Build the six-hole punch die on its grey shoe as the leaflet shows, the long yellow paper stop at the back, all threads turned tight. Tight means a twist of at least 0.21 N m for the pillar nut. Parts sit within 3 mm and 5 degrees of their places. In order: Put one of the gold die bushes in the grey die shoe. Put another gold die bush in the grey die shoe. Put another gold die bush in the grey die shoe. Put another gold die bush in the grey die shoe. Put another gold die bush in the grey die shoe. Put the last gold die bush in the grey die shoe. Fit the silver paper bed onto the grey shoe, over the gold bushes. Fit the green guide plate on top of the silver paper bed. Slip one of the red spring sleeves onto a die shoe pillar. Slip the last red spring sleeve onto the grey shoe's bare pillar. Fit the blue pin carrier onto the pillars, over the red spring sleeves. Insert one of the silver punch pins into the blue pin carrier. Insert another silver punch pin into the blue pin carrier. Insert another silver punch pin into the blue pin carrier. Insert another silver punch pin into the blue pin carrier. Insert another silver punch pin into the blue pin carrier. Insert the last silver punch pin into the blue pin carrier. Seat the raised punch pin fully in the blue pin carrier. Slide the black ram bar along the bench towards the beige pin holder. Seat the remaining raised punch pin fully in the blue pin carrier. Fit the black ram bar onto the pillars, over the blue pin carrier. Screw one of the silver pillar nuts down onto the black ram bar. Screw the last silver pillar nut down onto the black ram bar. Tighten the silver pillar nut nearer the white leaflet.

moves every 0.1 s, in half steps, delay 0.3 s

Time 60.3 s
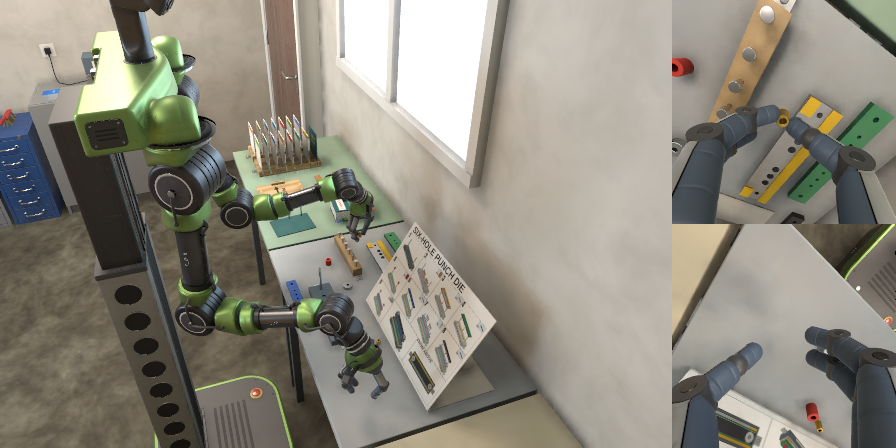C536 R512765449500600500411500545038t500472646i512527647m488527647e414725478 L516761601500600500572499569015t500510646i512488645m488468647e418721582

L459498365
L454502366
L448504367
L443508371
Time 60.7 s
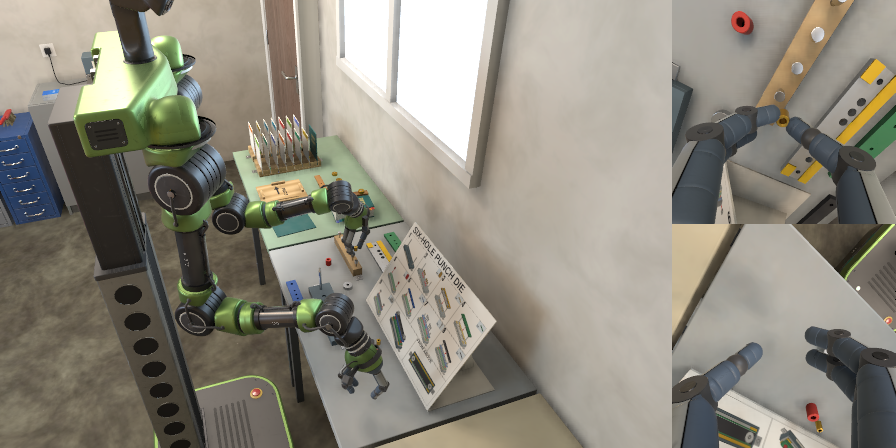C536 R512765449500600500411500545038t500472646i512527647m488527647e414725478 L512760582501600500572499570015t500510646i512488645m488468647e415722578

L436510377
L430516388
L428520411498498501500
L430524437
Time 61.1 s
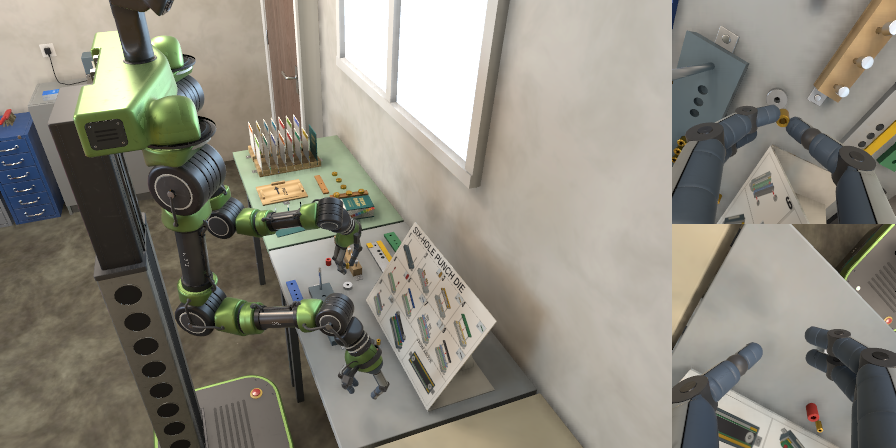C536 R512765449500600500411500545038t500472646i512527647m488527647e414725478 L504760560501600500572499569015t500510646i512488645m488468647e411723574

L442532470
L453540496
L469544510
L481542512
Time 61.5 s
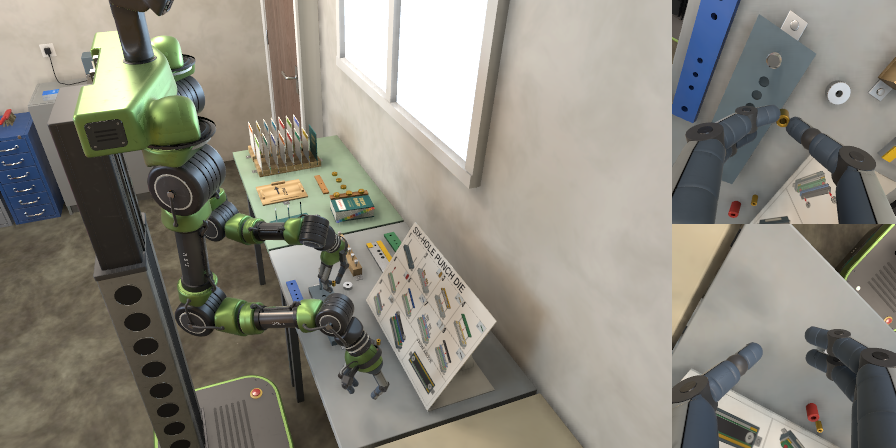C536 R512765449500600500411500545038t500472646i512527647m488527647e414725478 L494763544500600500571499570015t500510646i512488645m488468647e406723572

L490530506
hold
hold
L498502501
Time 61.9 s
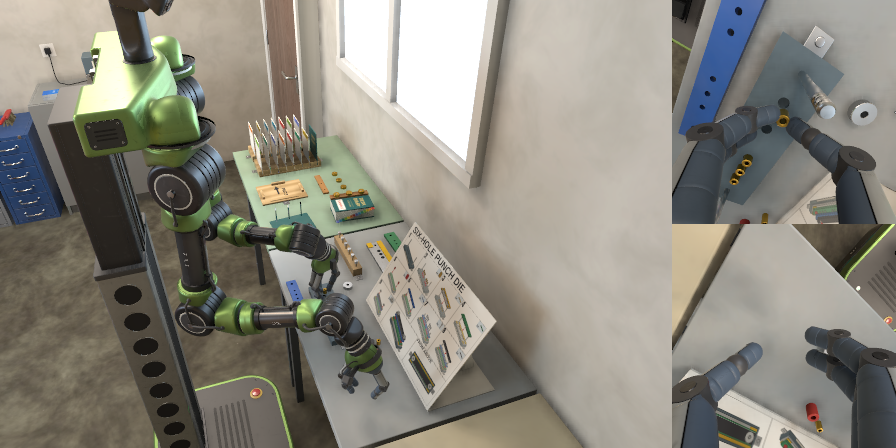C536 R512765449500600500411500545038t500472646i512527647m488527647e414725478 L488770544500600500571500570015t500510646i512488645m488468647e401724575

hold
hold
L498500504
L496502505503500501500
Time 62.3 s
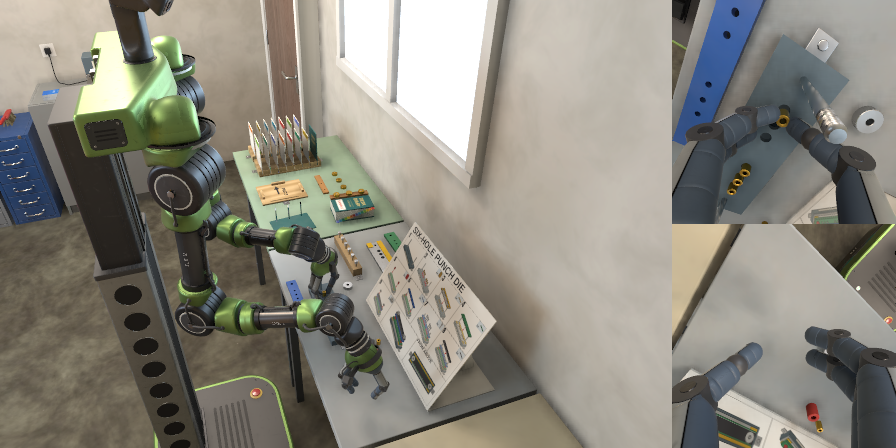C536 R512765449500600500411500545038t500472646i512527647m488527647e414725478 L487772544500600500571500570015t500510646i512488645m488468647e400724575

L496504505
L497504502
L498504501
L499504498
L499504498
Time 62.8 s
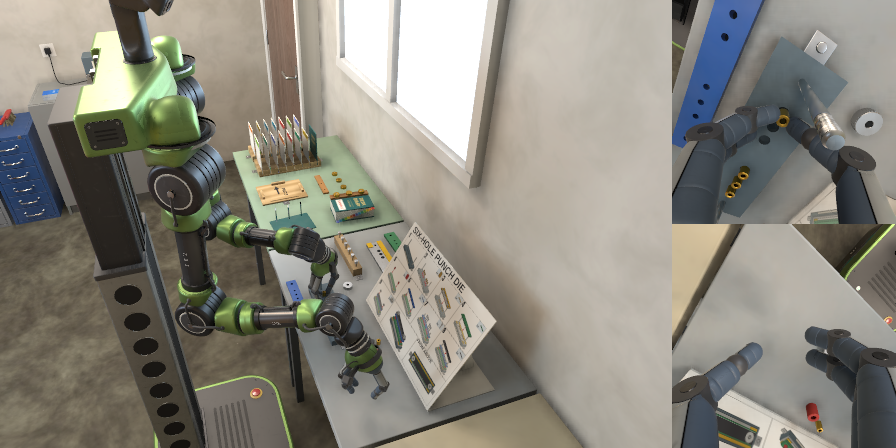C536 R512765449500600500411500545038t500472646i512527647m488527647e414725478 L487773545500600501571500570015t500510646i512488645m488468647e400724575

L500504500
L498504501
hold
hold
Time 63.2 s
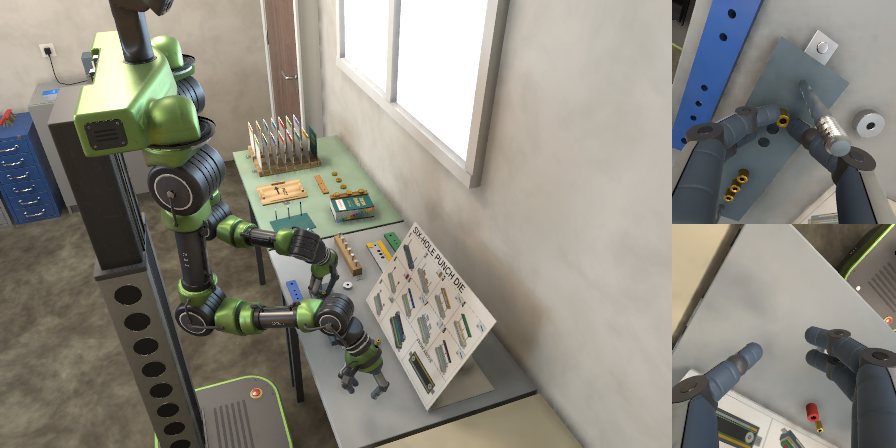C536 R512765449500600500411500545038t500472646i512527647m488527647e414725478 L487774545500600501571500570015t500510646i512488645m488468647e400724575

R500488512500502500500 Lt500501500i500502499
R504478526 Lt500501500i500501500
R511472552500504500500 Lt500502500i500499500m500498500
R518474578500506500500 L498500501t500503500i500497500m500497500
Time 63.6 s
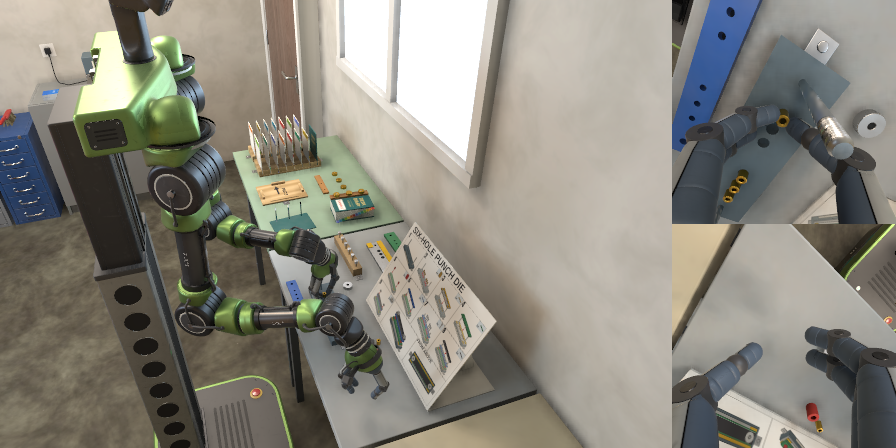C536 R512765449500600500411500545038t500472646i512527647m488527647e414725478 L487774545500600501571499570015t500510646i512488645m488468647e400724575

R525482605500508500500 L498480501t500504500i500496500m500495500
R528492621500510500500 L497454502500502500500t500513500i500490500m500490500
R532502631500510500500 L497418507500504500500t500516500i500489501m500492500
R531508634500510500500 L497394514500506500500t500513500m500497500
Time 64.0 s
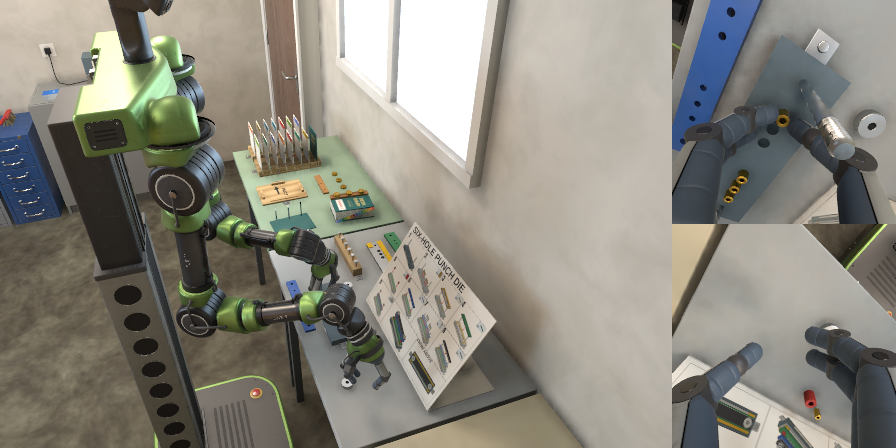C536 R515762457500600500412500548038t500472646i512527647m488527647e416725477 L487774545500600501571500570019t500512645i512486645m488467647e400724575

R531518634500510500500 L495378529498508501500i500494501m500502500
R532524631502510499500 L491374546498510501500t500502500i500497501m500506500
R530534620502510499500 L487382569500510500500m500507500
R525542605500510500500 L483396590500510500500m500507500
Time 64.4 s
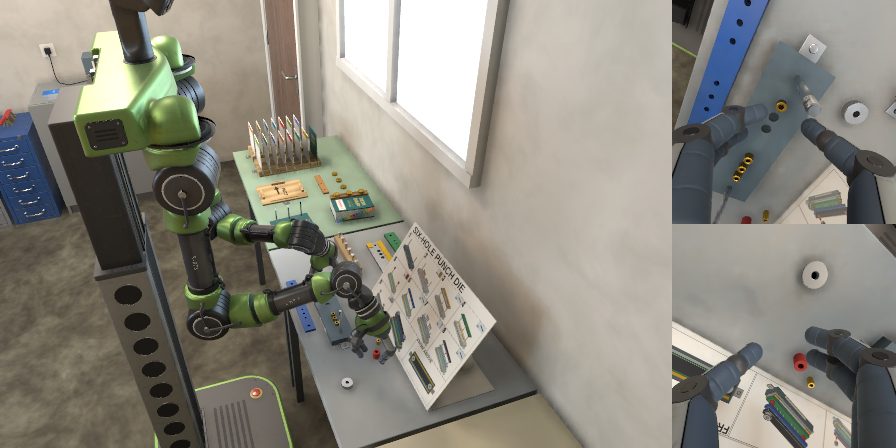C536 R519762475500600500414500552038t500472646i512527647m488527647e420725475 L487764545500600501573500569041t500526646i512476646m488459647e401724575

R516546579500508500500 L480420611500510500500m500507500
R510542550 L478444624500510500500m500507500
R504530526 L478474624500510500500
R500516512502502499500 L479500614502510499500
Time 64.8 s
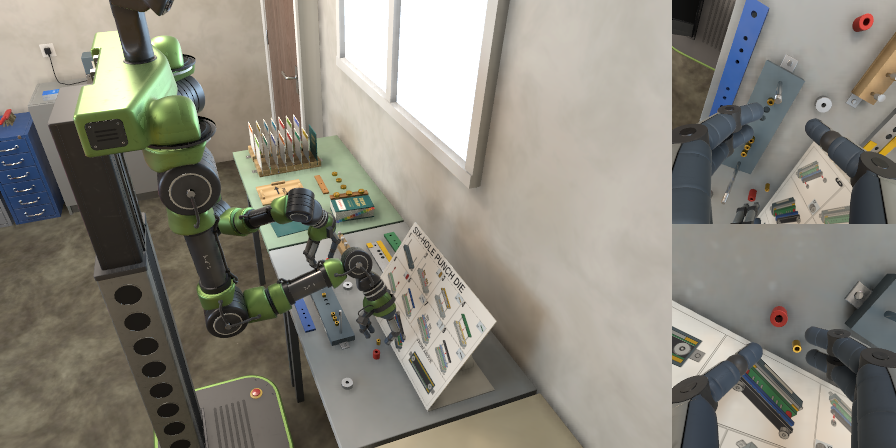C536 R525768497500600500418500557038t500472646i512527647m488527647e431725479 L486743557500600500577500564041t500528646i512473647m488467647e400725577

L486520587502508499500
L489530558
L494524532
R499498498
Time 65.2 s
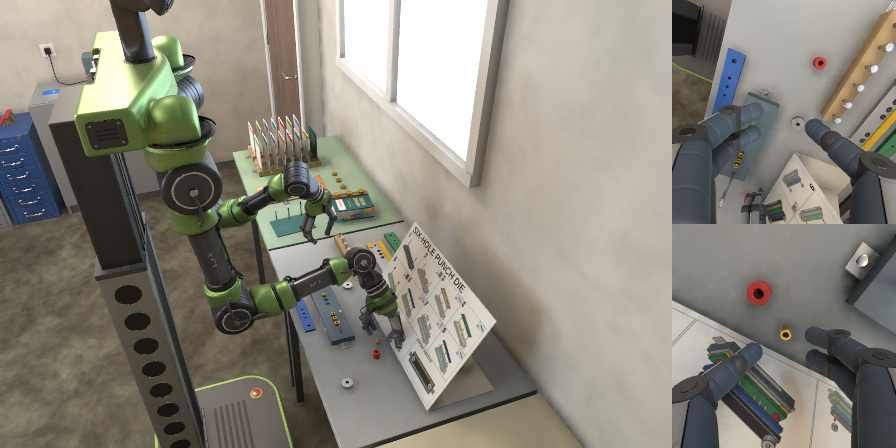C536 R526773501500600500419500558038t500472646i512527647m488527647e432725479 L483739574500600499580501560038t500528646i512473647m488472647e396725580

hold
L497502499
hold
hold
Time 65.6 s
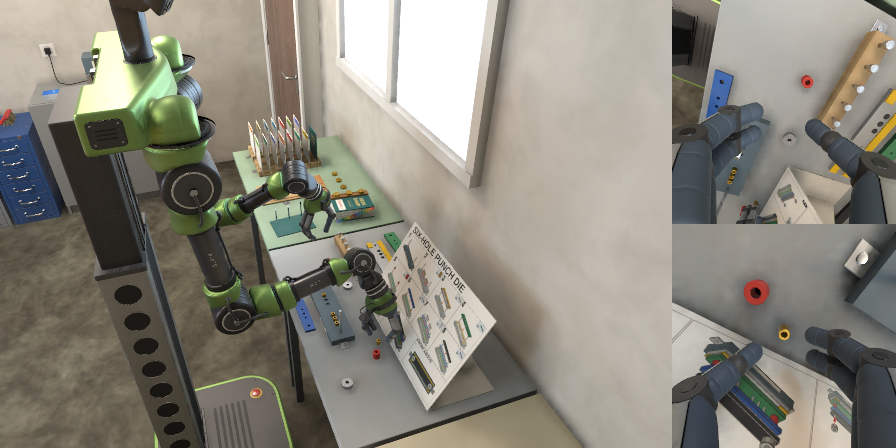C536 R526773502500600500419500559038t500472646i512527647m488527647e432725479 L482743582500600500581500559038t500528646i512473647m488472647e391725581

hold
R497510499t500505500i500496500m500496500
R497518499t500506500i500495500m500495500
R497524499t500506500
R498524501t500505500i500495500m500495500
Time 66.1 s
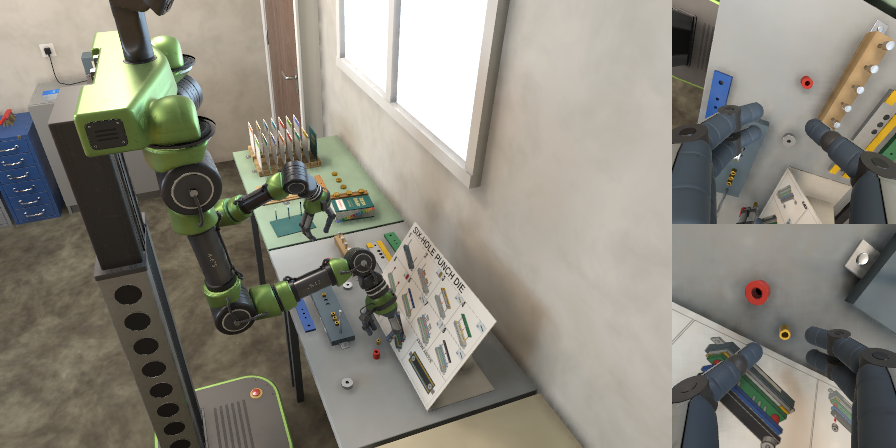C536 R526773502500600500419500559038t500472646i512527647m488527647e432725479 L482743582500600500581500559038t500528646i512473647m488472647e391725581

R498520501t500503499i500499500m500499500
R498514501t500505498i500497499m500497499
R498508501t500502499i500499500m500499500
Rt500504499i500497499m500497499
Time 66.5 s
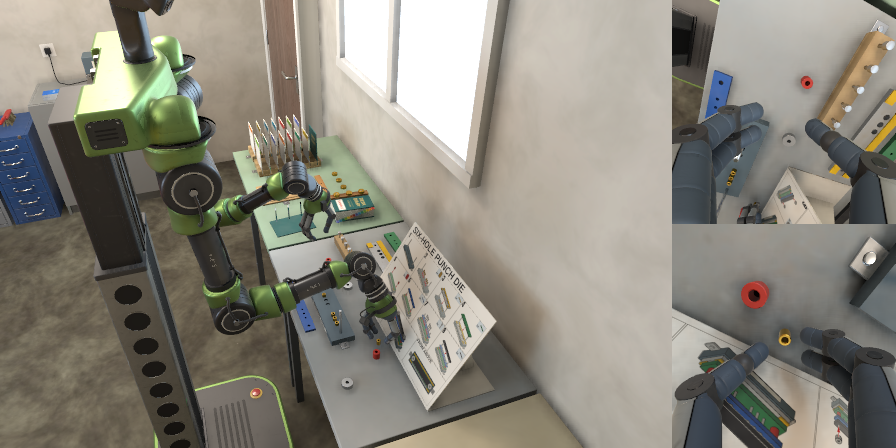C536 R526776501500600500419500559027t500478646i512522647m488522646e432725479 L482743582500600500581500559038t500528646i512473647m488472647e391725581

hold
hold
Rt500497501i500500501m500500501
hold
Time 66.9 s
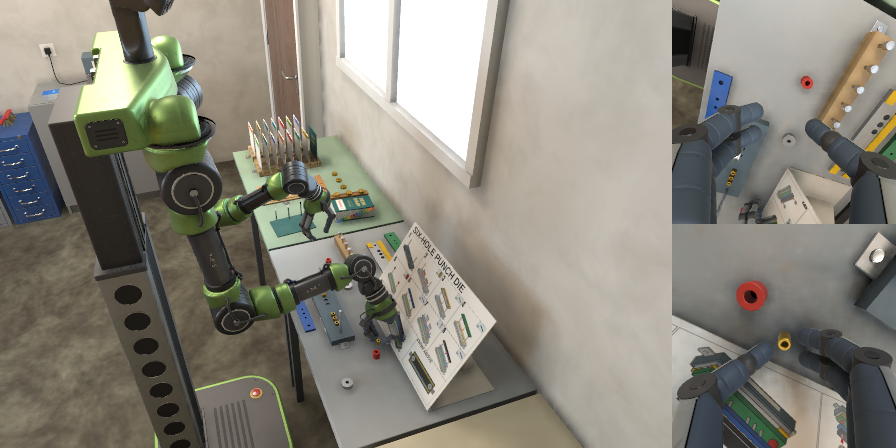C536 R526778502500600500419500559021t500482644i512520646m488520646e432725479 L482743582500600500581500559038t500528646i512473647m488472647e391725581

Rt500502501i500497500m500503501
Rt500502501i500496499
Rt500502501
Rt500502501i500496499m500502500
Ri500496499m500502500
Rt500503500
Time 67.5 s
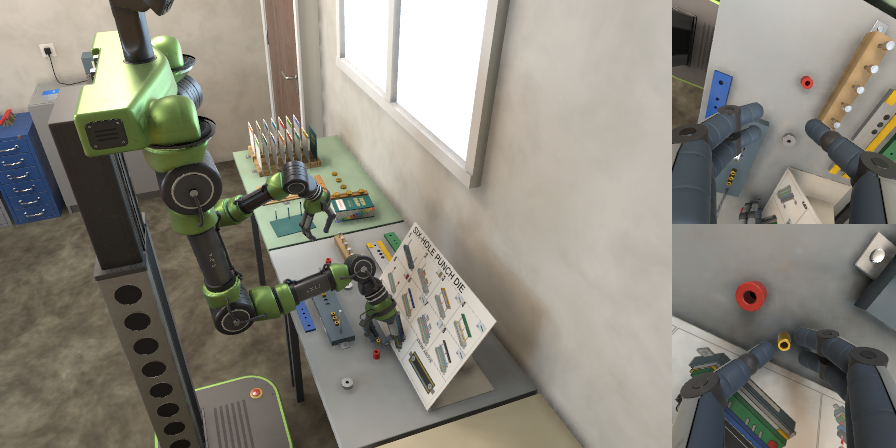C536 R526778502500600500419500559018t500483645i512517646m488520647e432725479 L482743582500600500581500559038t500528646i512473647m488472647e391725581

Rt500503500i500497499m500502500
Rt500504499i500497499m500502500
Ri500497499m500502500
Rt500503499i500497499m500502500
Rt500504499m500502500
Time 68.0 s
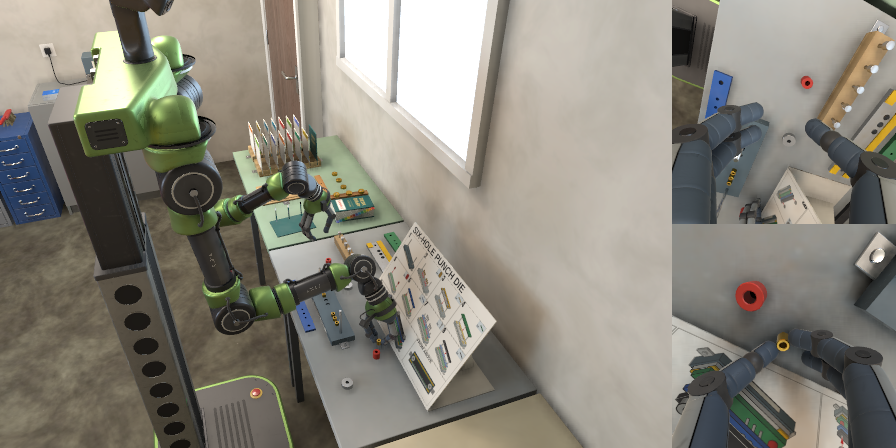C536 R526778502500600500419500559014t500486646i512512645m488523647e432725479 L482743582500600500581500559038t500528646i512473647m488472647e391725581

Rm500502500
Rt500504499m500502500
Rm500502500
R497496499m500502500
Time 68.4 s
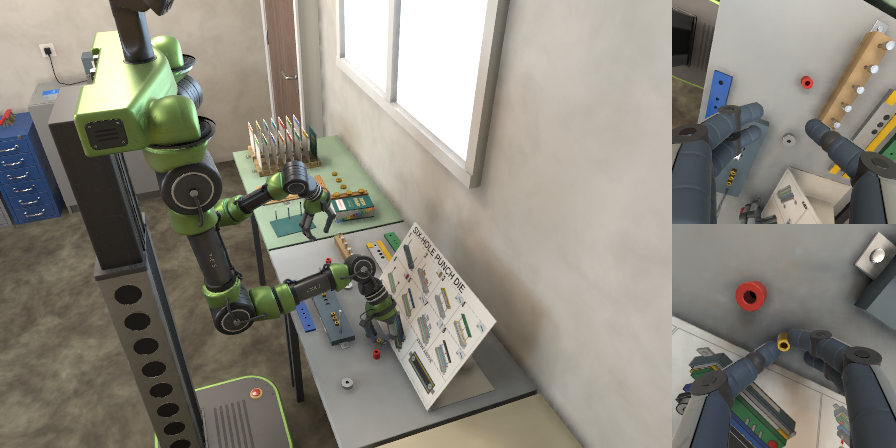C536 R526778502500600500419500559013t500488646i512511645m488525647e432725479 L482743582500600500581500559038t500528646i512473647m488472647e391725581

R497484499500498500500m500502500
R493468504500496500500
R480456517500490500500
R464450534500484500500
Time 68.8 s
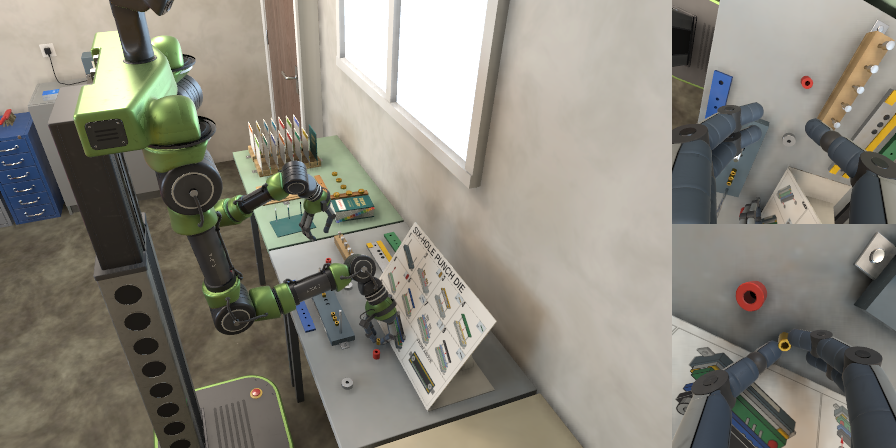C536 R526778502500600500419500559013t500489646i512512645m488528647e432725479 L482743582500600500581500559038t500528646i512473647m488472647e391725581

R443452552500476500500
R426458570500472500500
R413466580500468500500
R408474588500468500500
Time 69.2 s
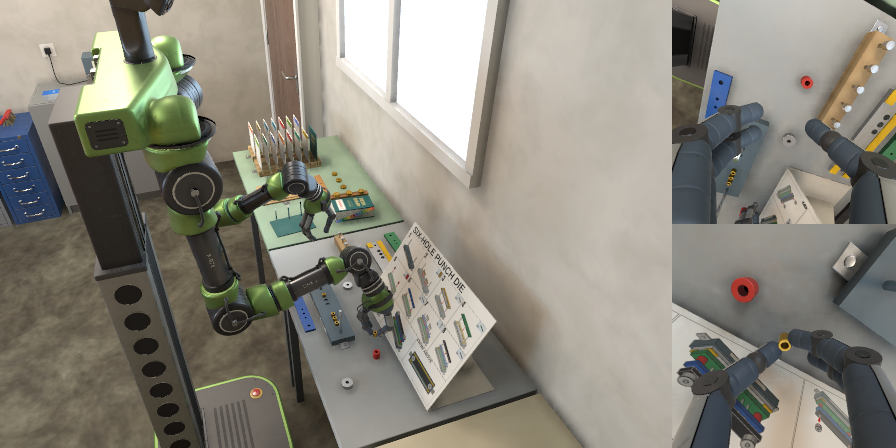C536 R523772505500600500416500554014t500489646i512512645m488529647e430725479 L482743582500600500581500559038t500528646i512473647m488472647e391725581

R405482590500468500500
R403490591501468502500
R404500588501468502500
R410508582501468502500
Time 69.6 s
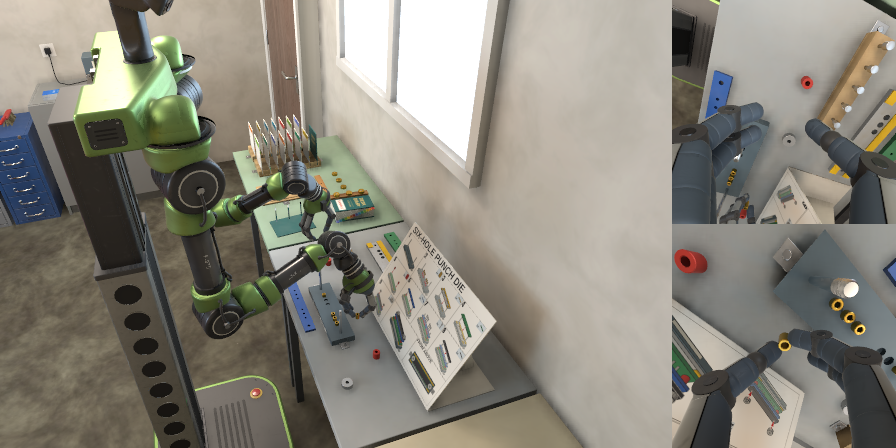C536 R508766520501600499407501537014t500489646i512512645m488529647e423725475 L482743582500600500581500559038t500528646i512473647m488472647e391725581

R423518569501472502500
R442524555501478502500
R463530535501486502500
R480532517
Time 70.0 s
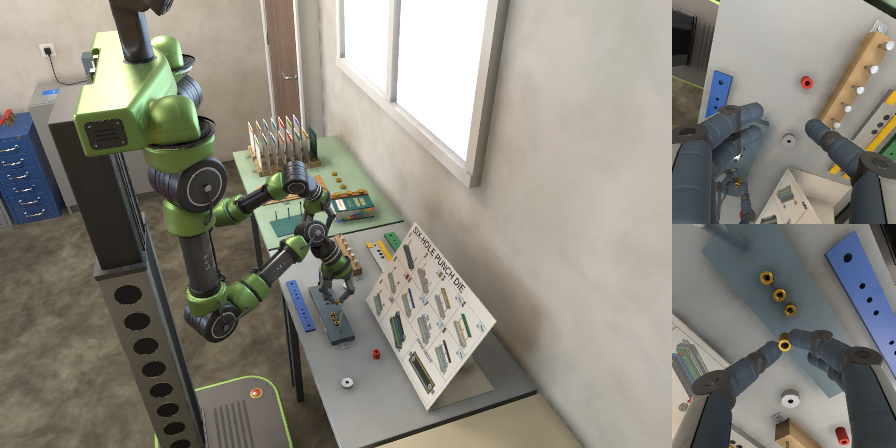C536 R495767532500600499402501522014t500489646i512512645m488529647e421725473 L482743582500600500581500559038t500528646i512473647m488472647e391725581

R490524506
R496514500502498499500
hold
hold
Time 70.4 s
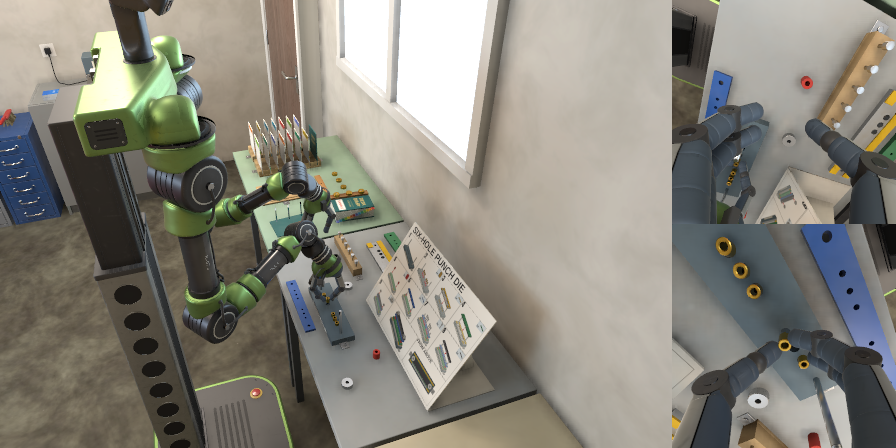C536 R489771538500600499401500514014t500489646i512512645m488529647e421725472 L482743582500600500581500559038t500528646i512473647m488472647e391725581

hold
hold
R499500498503500498500
R499502498505500497500
R499504498
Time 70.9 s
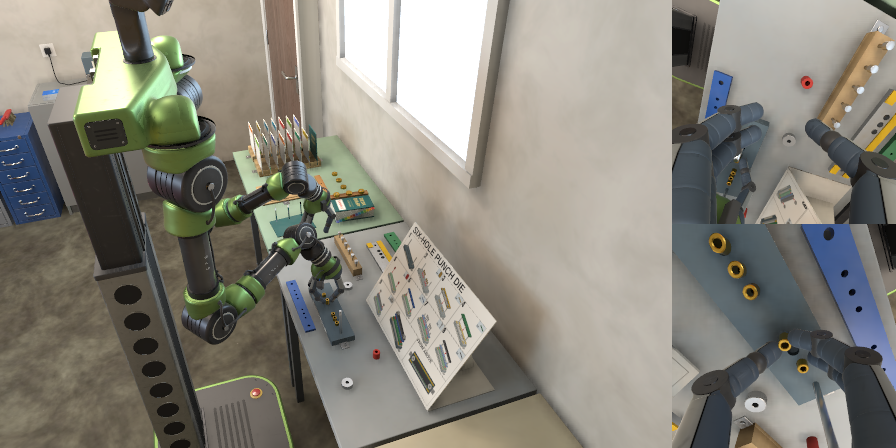C536 R489773538500600500401500513014t500489646i512512645m488529647e420725471 L482743582500600500581500559038t500528646i512473647m488472647e391725581

R500504500
R500504500
R498504501
R498504501
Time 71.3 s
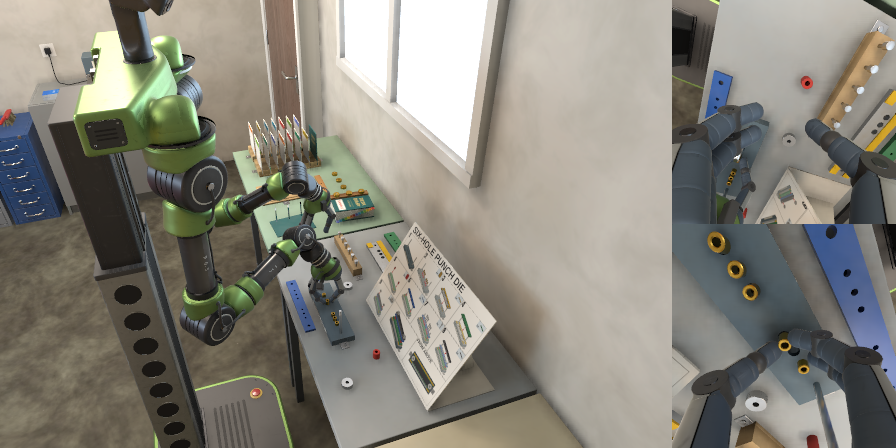C536 R489773538501600502401501513014t500489646i512512645m488529647e419725470 L482743582500600500581500559038t500528646i512473647m488472647e391725581

R498504501
hold
hold
hold
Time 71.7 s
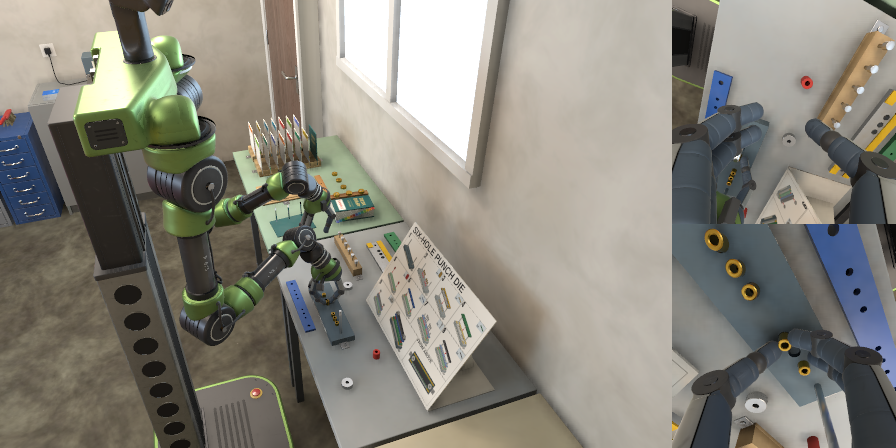C536 R489774538501600502401501513014t500489646i512512645m488529647e419725470 L482743582500600500581500559038t500528646i512473647m488472647e391725581

R499502498t500499500i500498500m500501500
Rt500501500i500499500m500500501
Rt500498500i500501500m500502500
R497500499t500497500i500503500m500503500
R499484498t500495500i500504500m500505500
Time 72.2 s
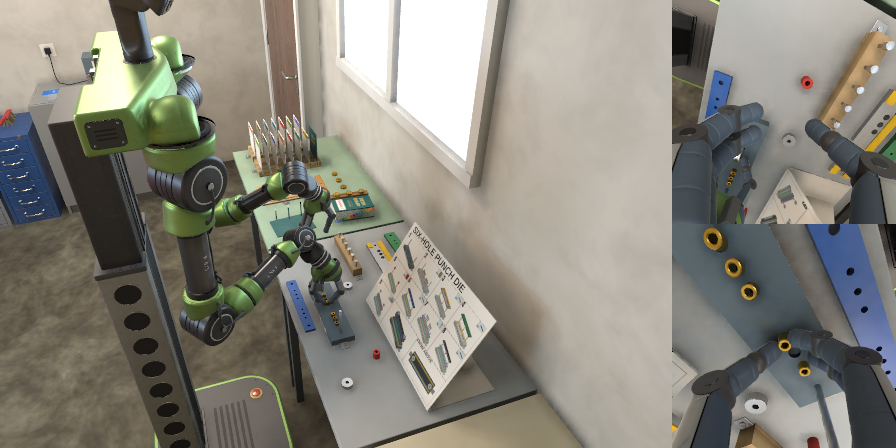C536 R489774538502600502401501513014t500489646i512512645m488529647e419725470 L482743582500600500581500559038t500528646i512473647m488472647e391725581

R498462497t500487500i500509500m500510500
R496442486499498498500t500484500i500511501m500509500
R494432471499496498500t500488500m500504500
R489430444500494500500i500506501m500498500
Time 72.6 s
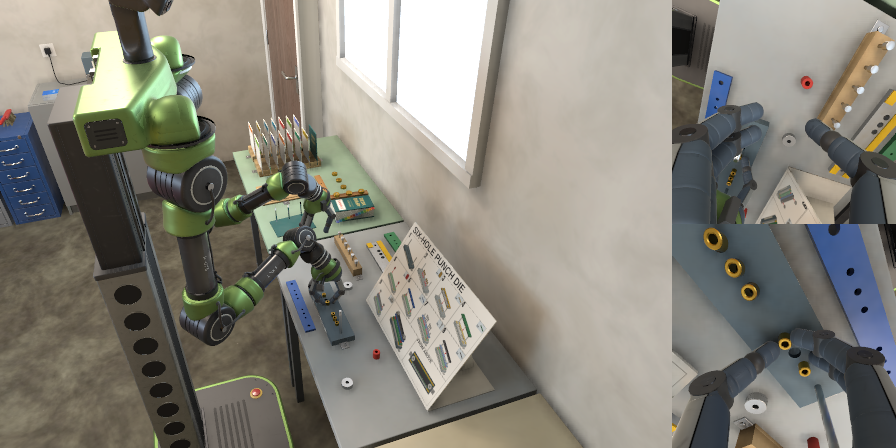C536 R489774538501600502401501513019t500487646i512515645m488531647e419725470 L482743582500600500581500559038t500528646i512473647m488472647e391725581

R483430416498494501500m500494500
R481436394498494501500m500493500
R478444382498494501500m500492500
R477454375498494501500m500494500
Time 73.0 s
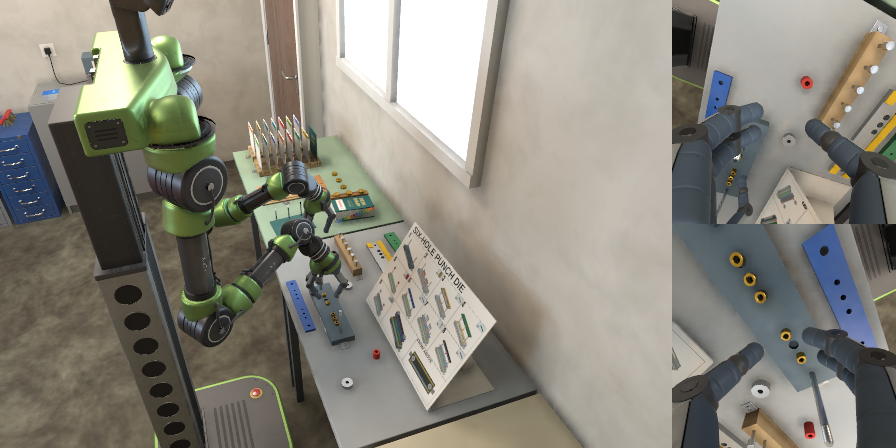C536 R488763532502600502401502511042t500472646i512525646m488537647e416724466 L482743582500600500581500559038t500528646i512473647m488472647e391725581

R477462373498494501500
R476472371497492502500
R477480373
R478490382497494499500
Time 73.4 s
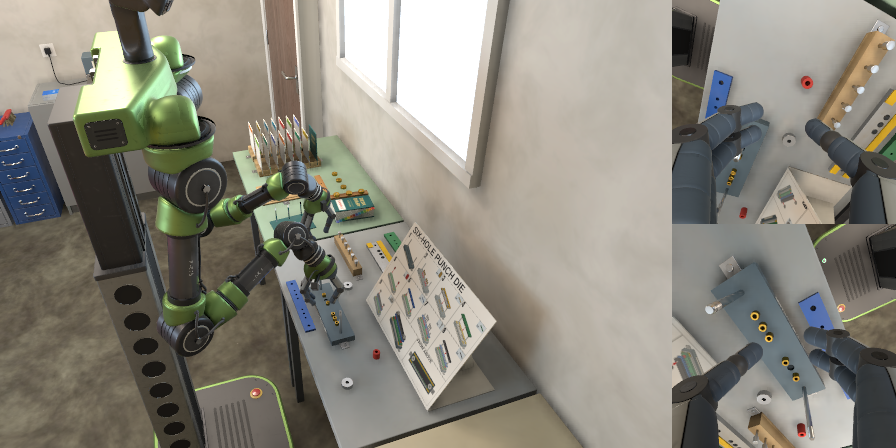C536 R486755516501600502400501508039t500472646i512526646m488529647e407722460 L482743582500600500581500559038t500528646i512473647m488472647e391725581

R481500397497494499500
R485512422
R489520448
R494518471
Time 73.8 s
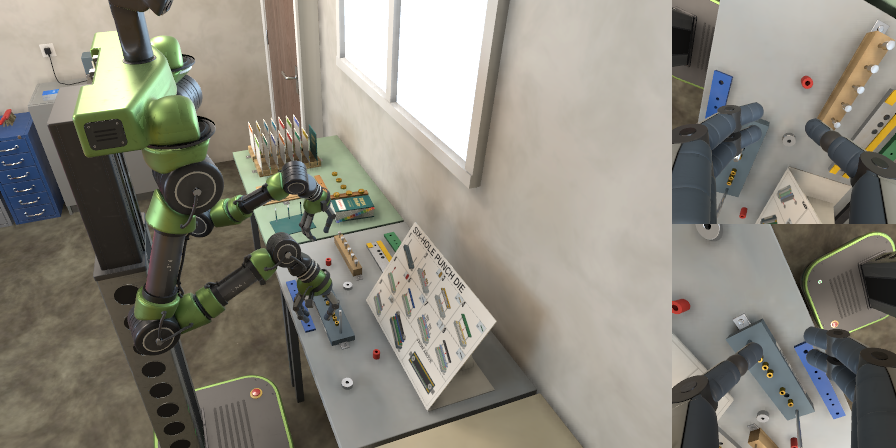C536 R482751493500600501400500504038t500472646i512526646m488528647e386716461 L482743582500600500581500559038t500528646i512473647m488472647e391725581

hold
hold
hold
hold
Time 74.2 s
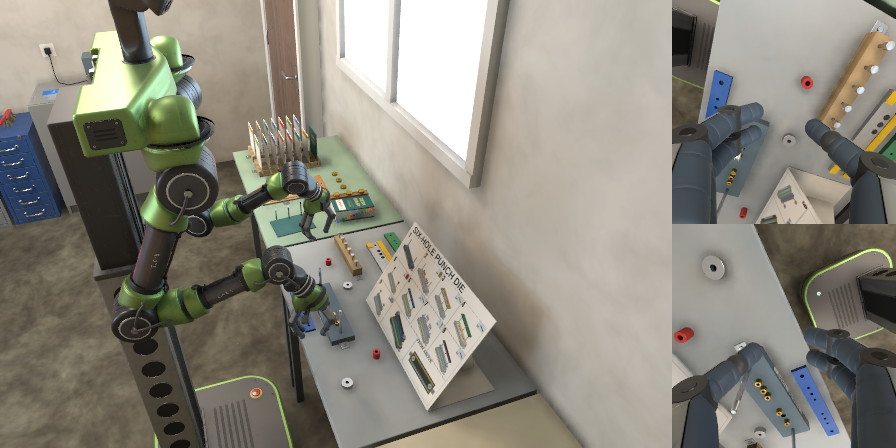C536 R480754485500600500400500502038t500472646i512526646m488528647e380714465 L482743582500600500581500559038t500528646i512473647m488472647e391725581

B500499500
B503493501
B506485502
B507481503
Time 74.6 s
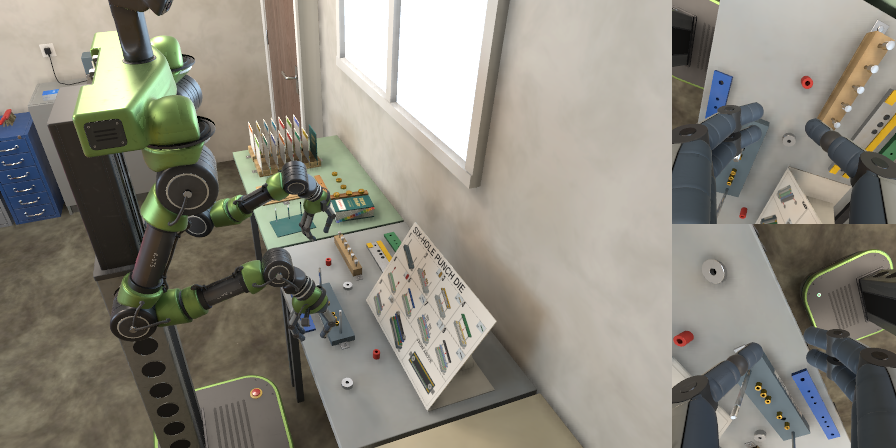C536 R480754485500600500400500502038t500472646i512526646m488528647e380714465 L482743582500600500581500559038t500528646i512473647m488472647e391725581

B505487502
B508494501
B519497500
B534494501
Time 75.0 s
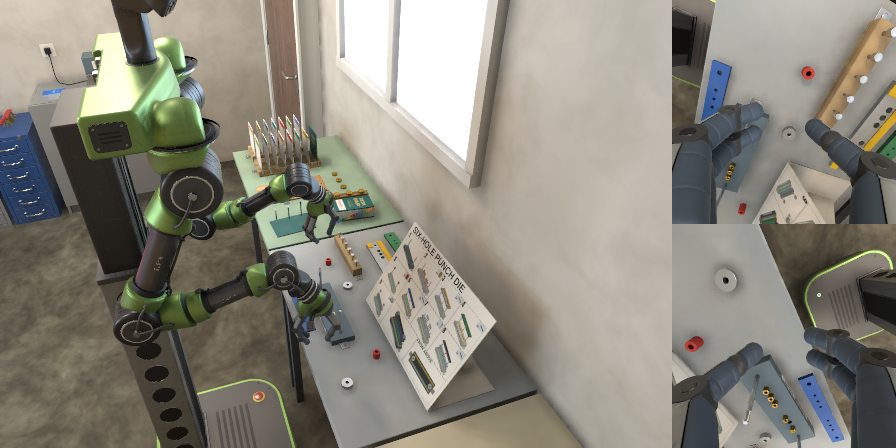C536 R484754480500600500400500502038t500472646i512526646m488528647e384714461 L486743577500600500580500559038t500528646i512473647m488472647e394725577

B544492501
B548490501
B544490501
R499500494 B534492501
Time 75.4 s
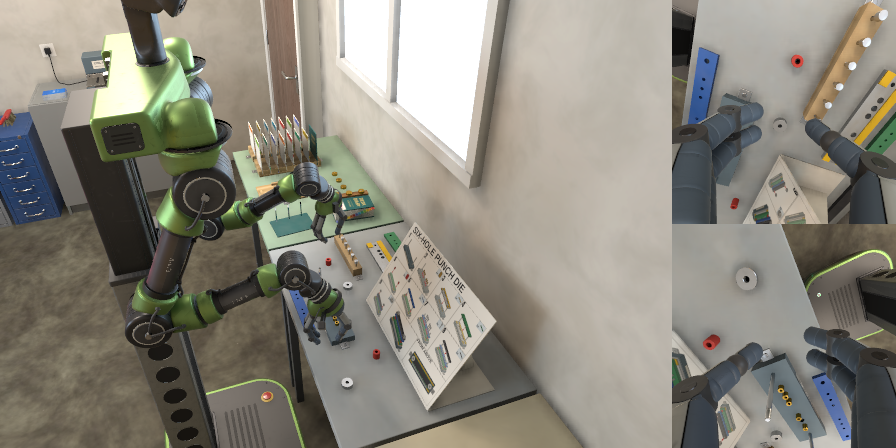C536 R496753482501600500400501502038t500472646i512526646m488528647e398714461 L497742580501600500580499560038t500528646i512473647m488472647e407725577

B518495500
hold
hold
hold
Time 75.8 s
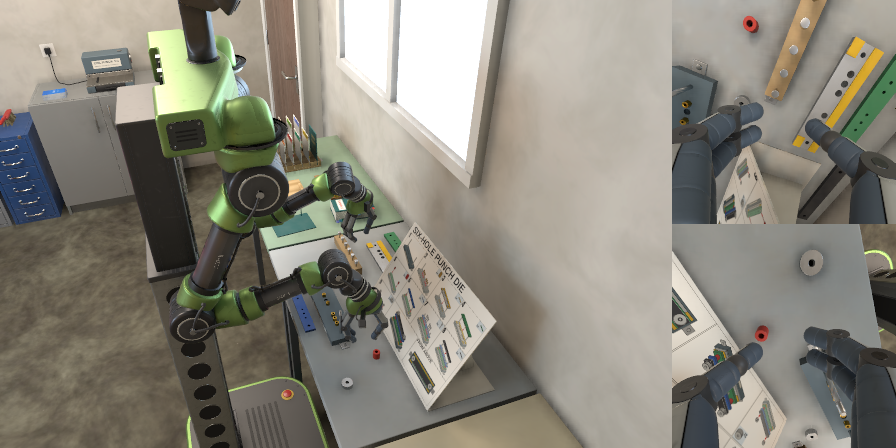C536 R515755483499600500400499501038t500472646i512526646m488528647e413713463 L516744580499600500580501560038t500528646i512473647m488473647e423725579

hold
hold
hold
hold
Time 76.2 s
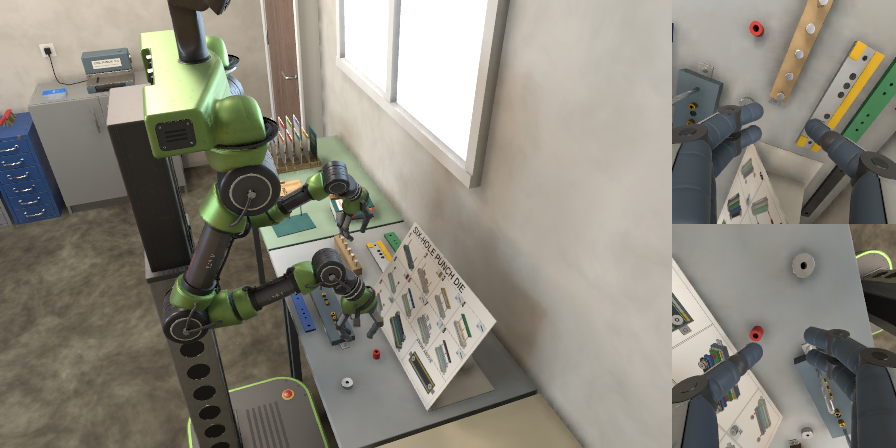C536 R511754483501600500400501501038t500472646i512526646m488528647e412714463 L512743580500600500580499560038t500528646i512473647m488473647e422725578

hold
hold
hold
hold
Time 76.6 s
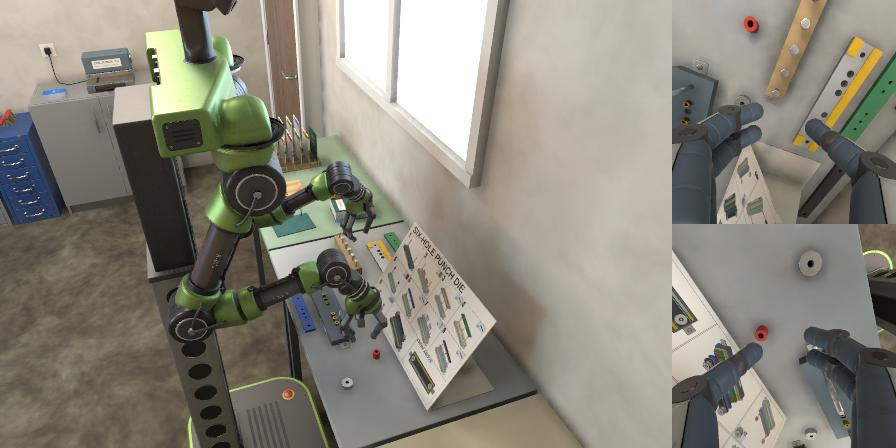C536 R513754483500600500400500501038t500472646i512526646m488528647e413714463 L514743580500600500580500560038t500528646i512473647m488473647e422725578

hold
L509492506500494500500
L519484512499488498500
L542486526498478497500
